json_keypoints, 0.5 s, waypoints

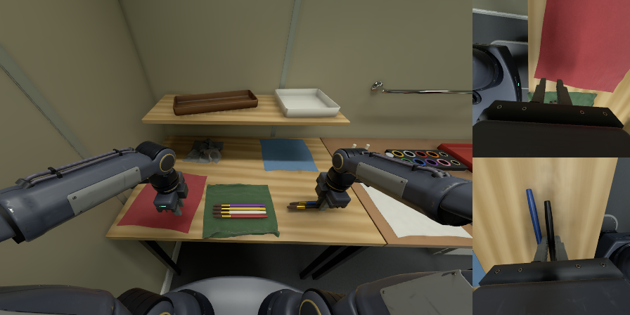R 363 -310 36, 0 0 -100, -100 -2 0, 14. L 327 187 80, 0 0 -100, 100 0 0, 21. Base. Head 0 42. Camera 55 0 550, 74 0 -67, 0 -100 0
{"right": {"points": [363.0, -309.8, 156.3, 380.3, -309.7, 36.3, 346.6, -310.4, 36.2]}, "left": {"points": [326.6, 187.4, 200.2, 347.9, 187.3, 80.3, 306.5, 187.2, 80.1]}, "base": [0.0, 0.0, 0.000], "head": [-0.001, 0.735]}

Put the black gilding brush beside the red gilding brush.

{"right": {"points": [349.9, -145.0, 175.8, 365.1, -144.5, 55.8, 335.1, -144.7, 55.8]}, "left": {"points": [326.6, 187.6, 200.2, 347.8, 187.4, 80.3, 306.5, 187.3, 80.1]}, "base": [0.2, 0.2, 0.000], "head": [-0.001, 0.736]}
